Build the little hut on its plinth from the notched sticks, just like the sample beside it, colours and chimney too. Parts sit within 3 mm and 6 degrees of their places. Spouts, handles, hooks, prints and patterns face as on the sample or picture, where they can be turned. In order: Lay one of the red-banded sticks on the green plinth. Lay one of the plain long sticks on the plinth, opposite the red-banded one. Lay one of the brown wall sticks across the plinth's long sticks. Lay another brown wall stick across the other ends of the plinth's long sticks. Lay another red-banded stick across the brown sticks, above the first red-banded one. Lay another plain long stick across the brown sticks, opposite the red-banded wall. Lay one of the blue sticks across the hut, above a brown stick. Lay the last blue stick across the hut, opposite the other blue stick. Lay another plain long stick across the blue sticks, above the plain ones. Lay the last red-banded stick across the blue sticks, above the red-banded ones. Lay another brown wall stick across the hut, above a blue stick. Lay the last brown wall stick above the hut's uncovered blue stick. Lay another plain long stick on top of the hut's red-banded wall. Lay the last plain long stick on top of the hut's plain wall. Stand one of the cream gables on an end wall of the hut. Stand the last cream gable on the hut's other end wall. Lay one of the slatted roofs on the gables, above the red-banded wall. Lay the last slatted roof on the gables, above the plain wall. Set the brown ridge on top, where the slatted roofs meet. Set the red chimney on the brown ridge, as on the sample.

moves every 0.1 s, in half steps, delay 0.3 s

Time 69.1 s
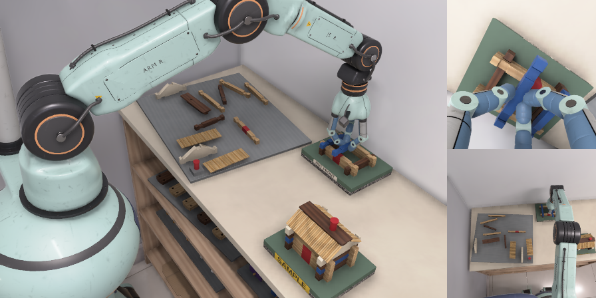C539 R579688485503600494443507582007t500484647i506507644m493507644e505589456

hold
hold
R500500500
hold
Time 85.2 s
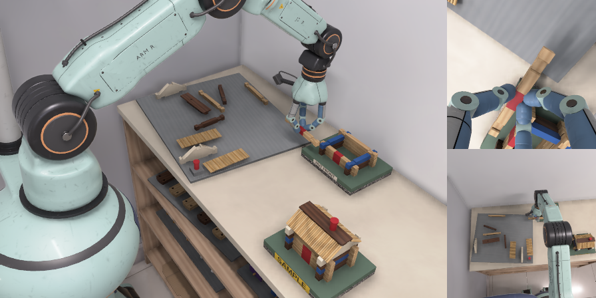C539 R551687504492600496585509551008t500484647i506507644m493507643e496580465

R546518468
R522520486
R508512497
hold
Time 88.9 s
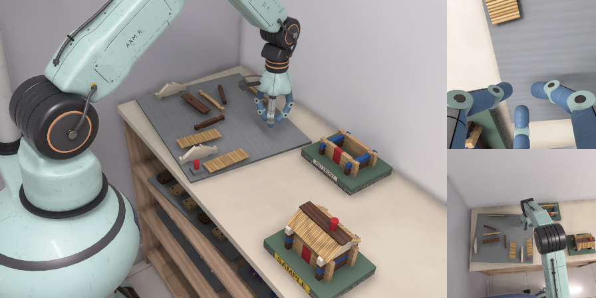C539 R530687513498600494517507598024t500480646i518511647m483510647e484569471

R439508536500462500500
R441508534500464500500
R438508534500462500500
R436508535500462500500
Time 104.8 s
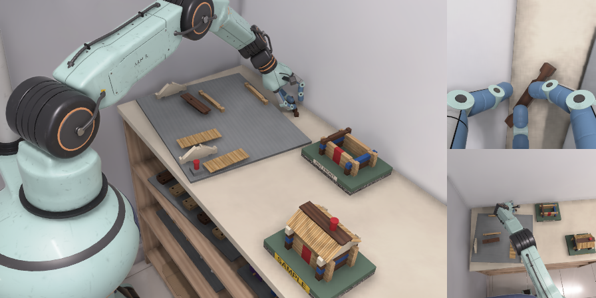C539 R554703559557582504418557494022t500480647i517508646m483508646e478605495

R500504480
R501506482i503504501m499504501
R502506486i504504501
Rm499505501
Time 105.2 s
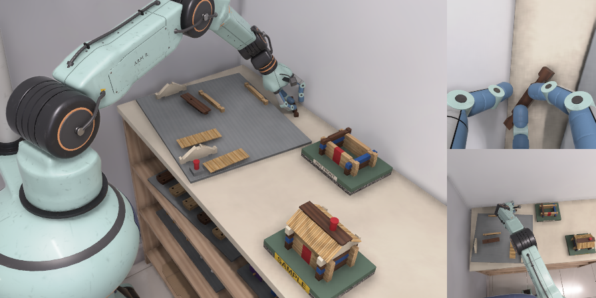C539 R554703557557582505418558494022t500480647i515509647m483509647e479603495

Ri504505502
R500506497i504505502
Ri505504502m498505501
R500504497
R500502493499500506500i505504502
R497500490500502510500
R499500488500502520500i503504502
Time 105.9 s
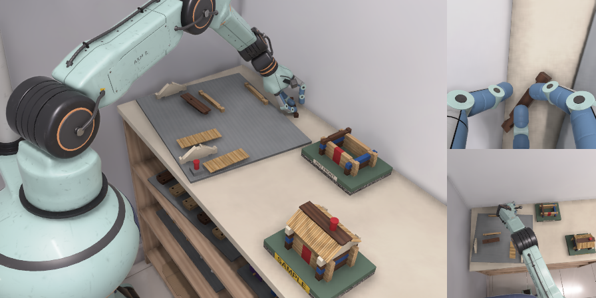C539 R554703555557582505418558494022t500480647i516510646m483509647e479600494

R501502492500500527500
R502502493501500532500
R501502492502500533500i502501501m499501501
R500504493502500533500i501501500m500499500
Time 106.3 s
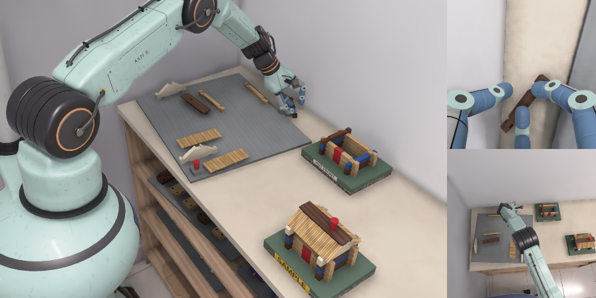C539 R554702553551586504414551495026t500480647i519511647m482512647e481599492

R501502494501500532500i501500500m501497499
R501502494502500529500
R501502494502500523500i500499500
R501502494502500516500i499499500
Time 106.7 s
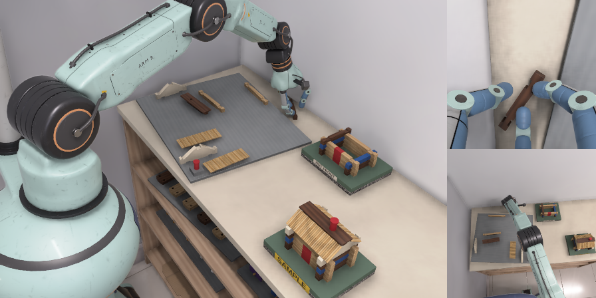C539 R553703552529596505404529496027t500480647i519512648m482513648e486603489

R499502496501500512500i499499500
Ri499499500
hold
hold
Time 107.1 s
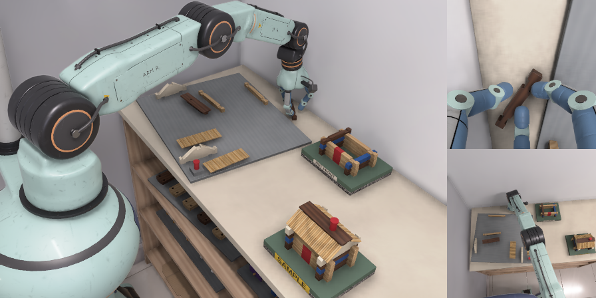C539 R553703551512599506401512496025t500480647i518511647m483511647e490612487

R500496500t500498500i502501500m499500500
R500490503
R494490509498502501500
R486496515497504502500
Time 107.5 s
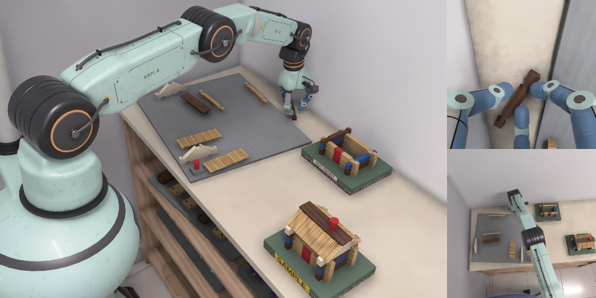C539 R553703550510599506401510496024t500480647i517510647m483511647e490613487

R490504513
R496512505
R500518500
R500520500
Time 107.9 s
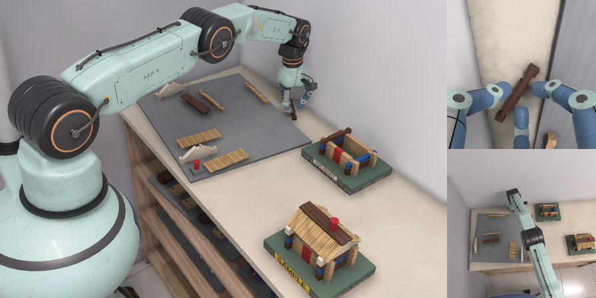C539 R552702551509599505400509497027t500478647i519511647m482511647e489615488

R500518500
R500512500
hold
hold
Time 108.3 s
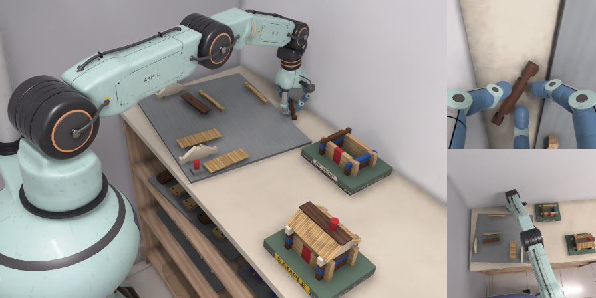C539 R551705553509600504400509497027t500478647i519511647m482511647e489619488

Rt500506500i495498500m504497500
Ri491496500
Rt500506500i496498500m504498500
Rt500501500i501500500m505497500
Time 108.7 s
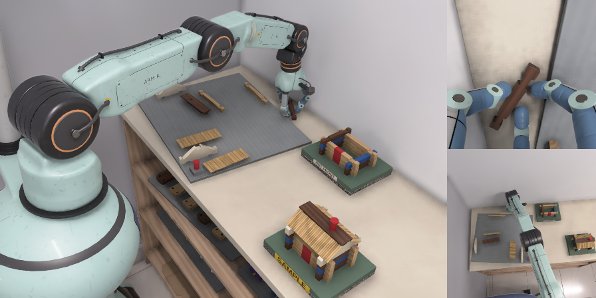C539 R551706553509600504400509497027t500478647i518510646m482511647e489620488

Rt500504499i497498499m502499499
Rt500508496i492495496m507496496
R500502500t500512494i486492493m510493493
Rt500513494i486490492m511492493
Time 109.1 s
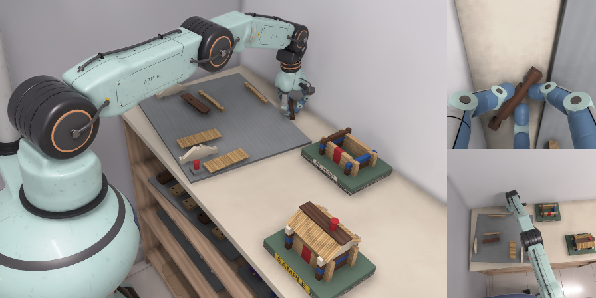C539 R551706553509600504400509497018t500482648i515509647m486508647e489620488

Rt500512494i489489493m508493495
Rm505494496
Ri491488493m504494497
Ri492488493
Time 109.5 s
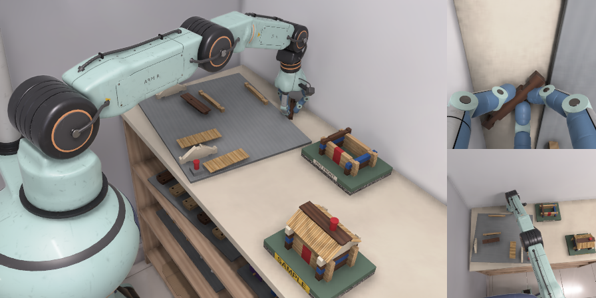C539 R551707553509600504400509497011t500484647i510509645m491507644e489620488

hold
R499498498
R494482492500502500500i492487494m503494498
R487468480500506500500
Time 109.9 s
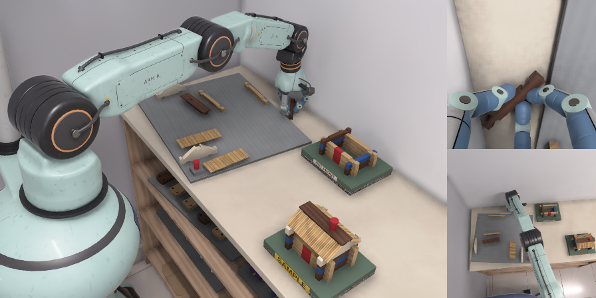C539 R551707553509600504400509497011t500484647i510509645m491507644e489620488

R471474454500518500500
R457488432498530501500
R452498423498536501500
R452506423498538501500t500513494i493487493m502494498
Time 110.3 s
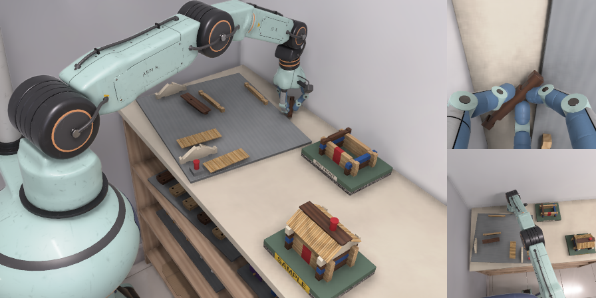C539 R549703549509600504400509501011t500483647i510508646m491507644e489611488

R456508431498534501500
R460508440498528501500
R472508456498516501500
R485508474498506501500t500514493m501494498
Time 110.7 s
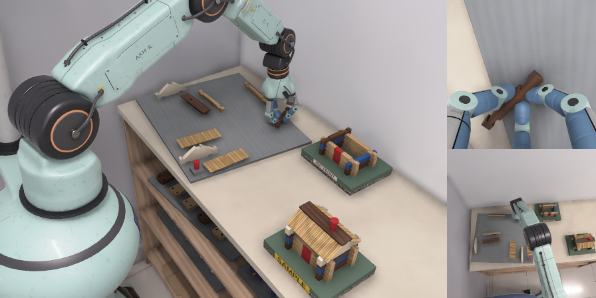C539 R539702533510600501404509527011t500483647i510508646m491506644e487588482

R493506488
hold
hold
Ri494487494m500494499
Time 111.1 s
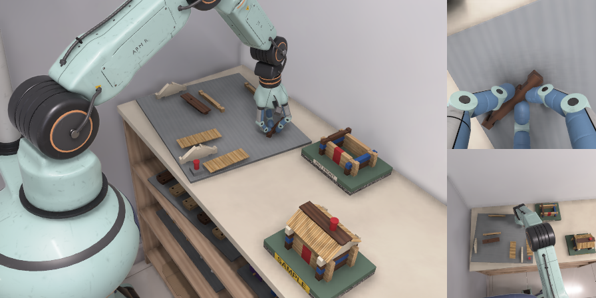C539 R534704525510600500408509537011t500483647i510507645m491506644e485581479

Rt500511495i495491495m500496499
Rt500504499i498497499m500499500
Rt500499500i501501500m499501500
Rt500497500i503501500m497502500
R500502500t500495499i505502500m495502500
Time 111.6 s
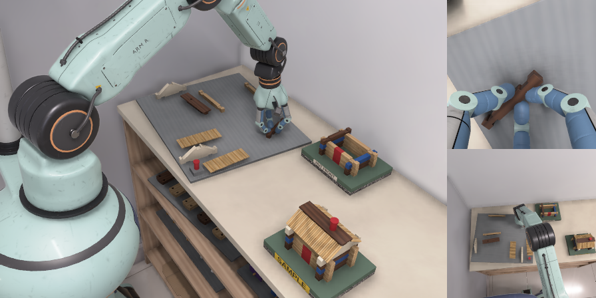C539 R534704525509600500408509537011t500483647i510507645m490506645e485581479

Rt500495499i508503500m492503501
Rt500497500
Ri505502501m495503502
Rt500501500
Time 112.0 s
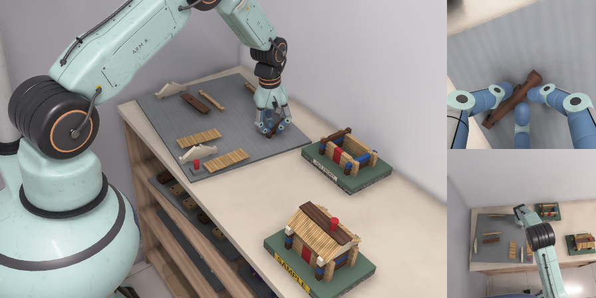C539 R534704525509600500408509537017t500480647i512509646m488508645e485581479

Ri502500501
hold
Ri502500501
hold
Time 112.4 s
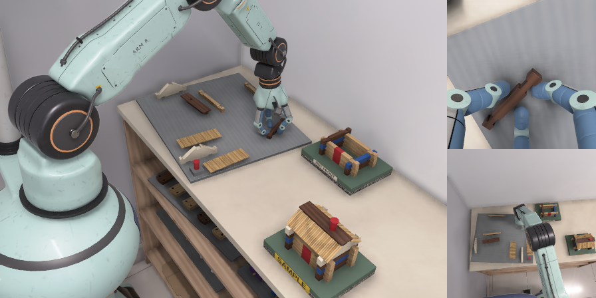C539 R534704525509600500408509537028t500477647i518511646m481511647e485581479

R500496500t500494500i508503501m495503500
R498480501499500498500t500483500i521511501m484509500
R498464507495500496500t500472500i528516500m475514500
R495466514486498491500t500465500i531518500m468518500
R495478516475500484500t500468499i527516499m470517499
R494486519472502479500t500478499
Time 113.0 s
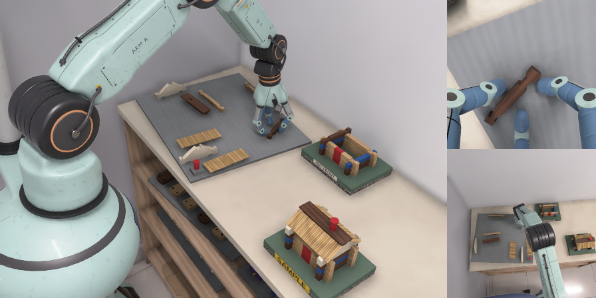C539 R534702525510600499408509537041t500471647i525514647m476514647e485580479

R494490519473502478500m489506499
R493492518475502474500
R492496516477504472500
R493496518478504471500
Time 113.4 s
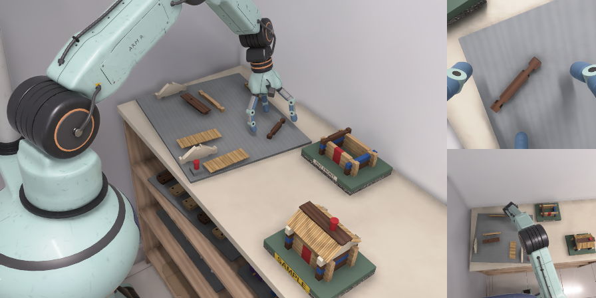C539 R533696528523596482410528534121t500431647i560534647m441534647e479580484

R493498518481502472500
R494498515482502469500
R494498515483502468500
R492500513486502468500
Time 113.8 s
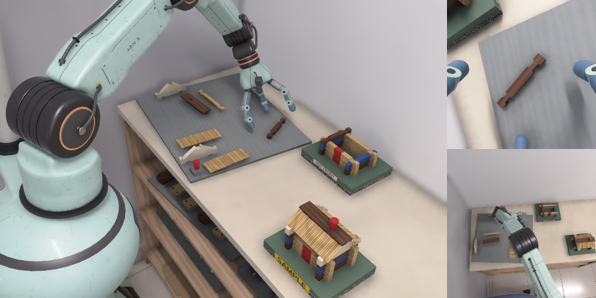C539 R532695531541585466419551530126t500429646i561535647m438535647e473587492

R492500513486502468500
R494500512488500467500
R496500511489500466500
R495500514491500464500
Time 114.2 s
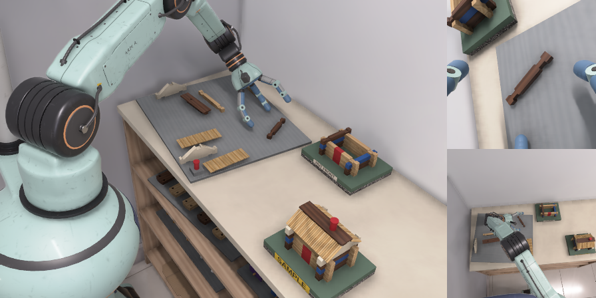C539 R531694534558569457434571524126t500429646i561535647m438535647e468594499

R494500512494498465500
R494500512496496468500
R494498512497498472500
R494500512497498480500
